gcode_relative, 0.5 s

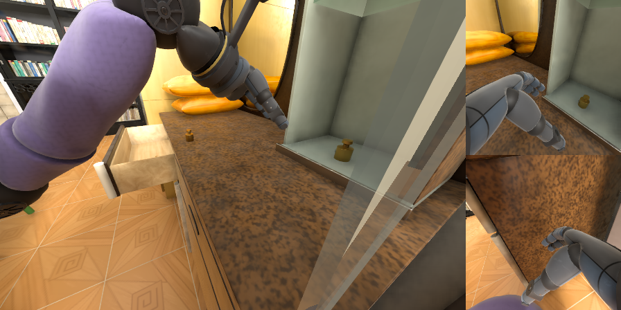R 292 -140 460, -8 74 -66, 100 6 -5, 83, tips 17 -11 104, 26 92 107, 7 92 107. L 570 44 777, 18 -66 -73, -97 -26 0, 83, tips 16 11 104, 26 -92 107, 7 -92 107. Head 18 26. Camera 288 28 832, 85 28 -44, 31 -95 0

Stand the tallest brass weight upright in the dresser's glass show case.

T2 G91 G1 X-4.9 Y7.5 Z3.3
